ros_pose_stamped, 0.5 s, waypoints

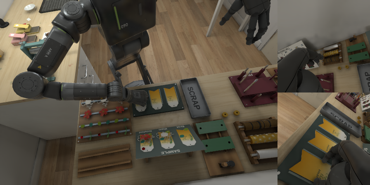R 312 -119 23, -12 4 -99, 38 93 -1, 24, tips 15 19 124, 15 73 125, 6 44 66, -10 41 58, -22 41 53. L 440 213 401, 0 0 -100, -100 0 0, 96, tips 15 12 123, 21 -106 124, 4 -106 125, -13 -107 122, -28 -104 102. Base. Camera 664 -251 747, -48 18 -86, 49 87 -9
right_pose: {position: {x: 0.3116, y: -0.1195, z: 0.0227}, orientation: {x: -0.192, y: -0.979, z: -0.008, w: 0.062}}
right_gripper: {position: 0.0244}
right_thumb: {thumb_x: 0.0153, thumb_y: 0.0193, thumb_z: 0.1242}
right_index: {index_x: 0.0153, index_y: 0.0729, index_z: 0.1251}
right_middle: {middle_x: 0.0064, middle_y: 0.0444, middle_z: 0.0659}
right_ring: {ring_x: -0.0097, ring_y: 0.0413, ring_z: 0.0582}
right_little: {little_x: -0.0218, little_y: 0.0411, little_z: 0.0527}
left_pose: {position: {x: 0.4400, y: 0.2127, z: 0.4010}, orientation: {x: 0.708, y: -0.707, z: 0.001, w: 0.001}}
left_gripper: {position: 0.0960}
left_thumb: {thumb_x: 0.0151, thumb_y: 0.0120, thumb_z: 0.1231}
left_index: {index_x: 0.0211, index_y: -0.1057, index_z: 0.1242}
left_middle: {middle_x: 0.0040, middle_y: -0.1062, middle_z: 0.1253}
left_ring: {ring_x: -0.0125, ring_y: -0.1069, ring_z: 0.1216}
left_little: {little_x: -0.0281, little_y: -0.1044, little_z: 0.1022}
base: {forward: 0.0000, left: 0.0000, turn_left: 0.000}

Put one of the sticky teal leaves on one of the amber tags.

right_pose: {position: {x: 0.3118, y: -0.1195, z: 0.0228}, orientation: {x: -0.192, y: -0.979, z: -0.008, w: 0.062}}
right_gripper: {position: 0.0382}
right_thumb: {thumb_x: 0.0153, thumb_y: 0.0103, thumb_z: 0.1242}
right_index: {index_x: 0.0153, index_y: 0.0829, index_z: 0.1251}
right_middle: {middle_x: 0.0064, middle_y: 0.0441, middle_z: 0.0742}
right_ring: {ring_x: -0.0096, ring_y: 0.0403, ring_z: 0.0662}
right_little: {little_x: -0.0214, little_y: 0.0397, little_z: 0.0583}
left_pose: {position: {x: 0.4401, y: 0.2127, z: 0.4010}, orientation: {x: 0.708, y: -0.707, z: 0.001, w: 0.001}}
base: {forward: 0.0000, left: 0.0001, turn_left: 0.000}
